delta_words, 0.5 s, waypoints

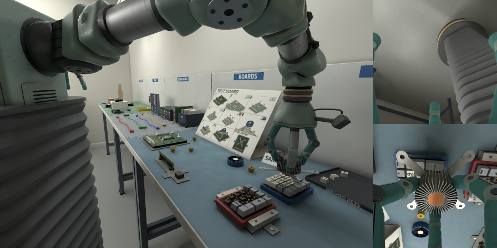R 260 195 431, 1 100 0, -100 1 -6, 47, tips 0 -30 146, 29 16 146, -27 16 146. L -554 17 861, 0 100 0, 100 0 -1, 142, tips 0 82 147, 71 -41 147, -71 -41 147. Base. Camera 300, 0 22 97, 100 1 0

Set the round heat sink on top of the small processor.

R left 96 up 1 away 128 cw 1 close 15t500520492i472486487m526484487 L right 0 tipaway 0 B500500500
